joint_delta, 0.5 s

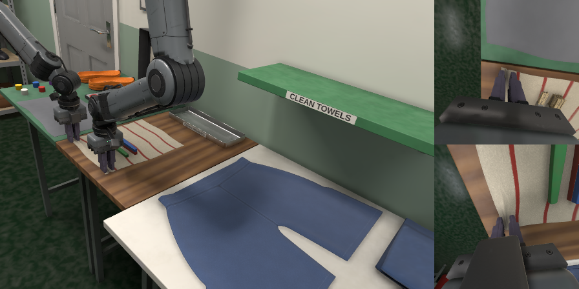R joints -2 26 -88 91 4 -65 -3, 36 -52 834, 0 0 -100, 100 -3 0, 15. L joints -31 35 -51 99 10 -54 -41, 36 180 833, 0 0 -100, 100 -3 0, 12. Torso joints 696. Base. Camera -375 -827 1426, 67 55 -49, 68 -72 12

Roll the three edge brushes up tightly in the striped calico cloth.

R501501512499490502498493 L505496514498481497507488
